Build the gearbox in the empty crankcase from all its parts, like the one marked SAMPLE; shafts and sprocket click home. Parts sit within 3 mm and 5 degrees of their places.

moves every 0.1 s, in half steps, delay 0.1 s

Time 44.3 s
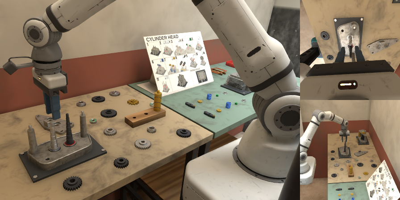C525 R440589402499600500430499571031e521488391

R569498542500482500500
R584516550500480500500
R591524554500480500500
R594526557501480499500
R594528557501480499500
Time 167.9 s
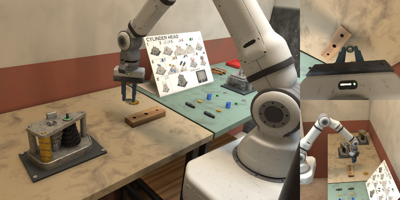C525 R486605465500600500400500509027e540485422

R435468415
R435468415
R435468415
R438468415
R436468414
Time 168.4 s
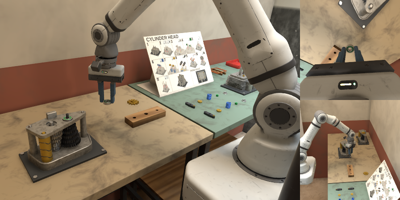C525 R469597442500600500400500509027e536482410

R436468414
R435468415500498500500
R435468415
R435468415
R438470418
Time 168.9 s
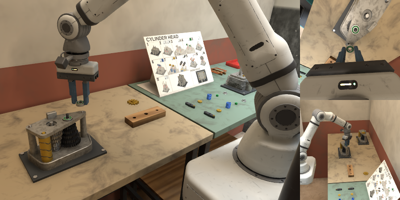C525 R452588419500600501400500508027e530482399

R441472421
R449484433
R463502450
R478520468
R488532484
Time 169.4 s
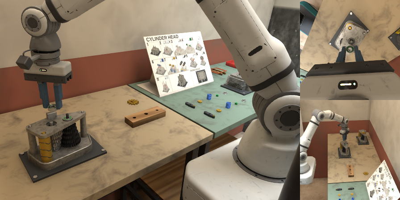C525 R439585402500600501400500508027e523486391

R494532494
R499524499
R501512499
hold
hold
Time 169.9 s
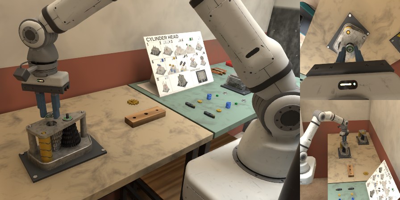C525 R438591401500600500400500508027e520489391

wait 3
R499508501500500500509
R500516503
R500516503
R500510500
R501508499
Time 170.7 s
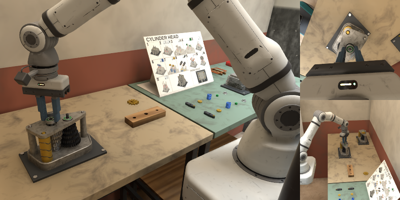C525 R438594401500600500400500508027e519490391

R501508499
R500510500
R500510500
hold
R500502500
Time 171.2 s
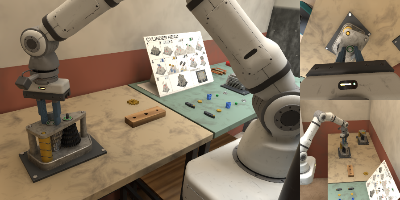C525 R438596401500600500400500508027e518491391

hold
hold
R500500500500500500510
R500500500500500500509
hold
hold
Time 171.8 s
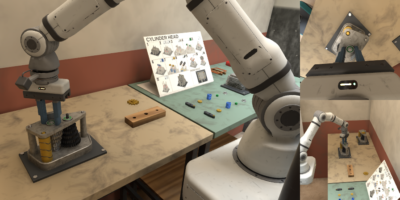C525 R438596401500600500400500508034e518491391

R500496500
R500480500500502500500
R501460501
R507446513500506500500
R514448526500512500500
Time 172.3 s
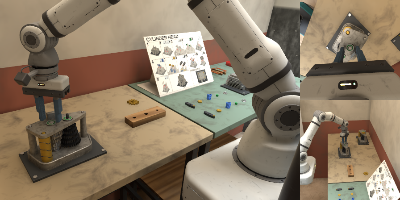C525 R438592401500600500400500509036e520489391

R523470547500514500500
R533494566500514500500
R541512583500514500500
R548522593500514500500
R552528597500514500500
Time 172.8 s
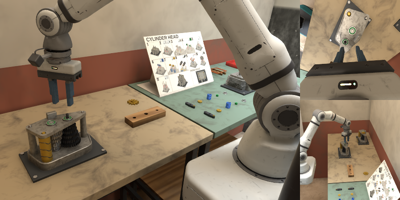C525 R444586415500600500402500521036e526485396

R551528599500516500500
R551528599500516500500
R551528599501516499500
R551528599501514499500
R549528597501514499500
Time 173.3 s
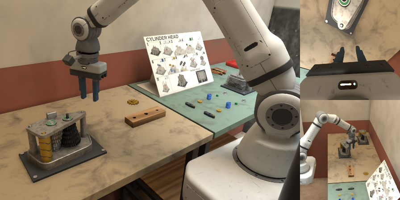C525 R458594441500600500406500534036e530485409

R549528597500516500500
R548528598501516501500
R551528599501516501500
R551528599501514499500
R551528599501514499500
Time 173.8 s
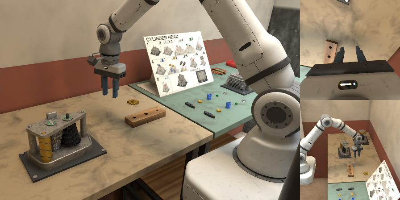C525 R471602467499600500412499547036e533489422

R548528598501516499500
R548528598500516500500
R548526596500514500500
R544524586501512501500
R537522570503510500500
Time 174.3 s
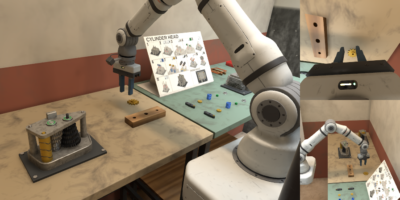C525 R484609494500600499419500559036e536497438

R523522544501508499500
R511524523500506500500
R504520507
R503512503
R500506500
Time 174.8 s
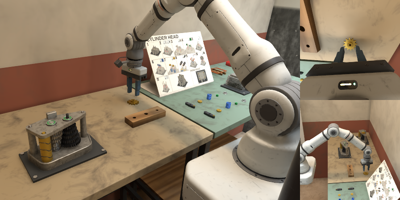C525 R489615504500600500423500564036e537503445

hold
hold
hold
R499516499500500500495
R499530499
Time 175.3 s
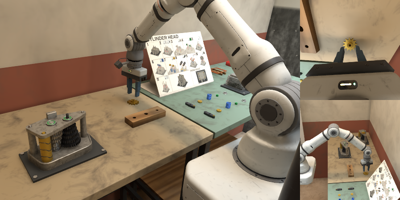C525 R489616505500600500423500564036e537503445

R499536499
R500532500
R500524500
R500514500
hold
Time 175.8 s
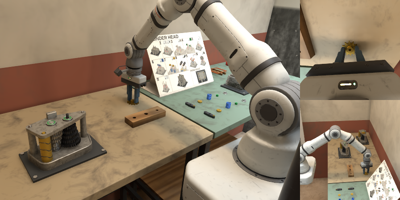C525 R489624504500600500423500564031e535508447

hold
R500502500500500500480
hold
hold
hold
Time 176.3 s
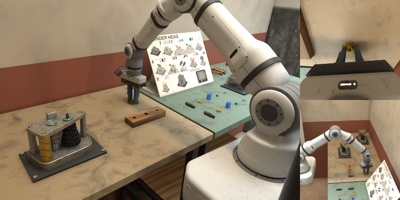C525 R489624504500600500423500564022e535508447

hold
hold
R500492500
R499472499500502500500
R493452487
R488444470500502500500
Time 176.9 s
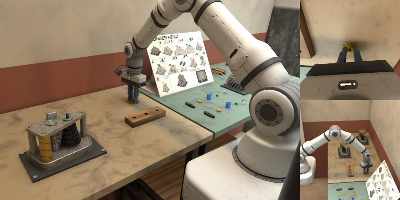C525 R489622504500600500423500564021e536507447

R478450449500504500500
R469458427500506500500
R461464410
R456466403500504500500
R456468403499504499500
